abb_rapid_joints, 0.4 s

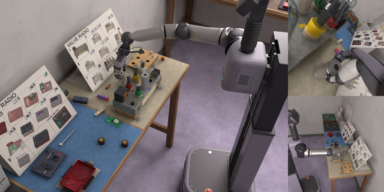R joints 83 23 84 37 -52 -63 -69, 642 -110 76, 0 0 -100, 32 95 0, 36, tips 13 15 104, 20 62 105, 6 63 105, -8 34 55. Torso joints 767. Base. Camera 311 1227 1289, 11 -70 -71, -99 -16 1
MoveAbsJ [83.1,23.5,83.7,37.0,-51.5,-62.6,-69.3], vmax, fine, tool0;
g_MoveTo 35.5;
Set_thumb [12.8,14.6,104.4];
Set_index [20.0,62.3,105.3];
Set_middle [5.7,63.1,105.5];
Set_ring [-8.3,33.6,55.5];
Set_torso [767.5];
Set_base [0.0,0.0,0.0];

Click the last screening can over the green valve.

MoveAbsJ [83.0,23.5,83.6,36.9,-51.5,-62.5,-69.4], vmax, fine, tool0;
g_MoveTo 17.1;
Set_thumb [15.4,41.4,96.4];
Set_index [18.7,49.3,101.8];
Set_middle [4.6,50.4,101.0];
Set_ring [-8.3,33.6,52.5];
